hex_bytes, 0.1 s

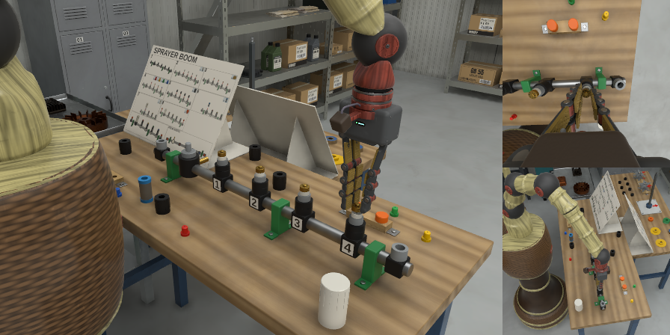R 193 407 714, -1 100 0, 72 1 -70, 17. Base. Camera 558, 0 43 90, 100 0 0

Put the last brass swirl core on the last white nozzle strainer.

80580380F800800800FF2800800800
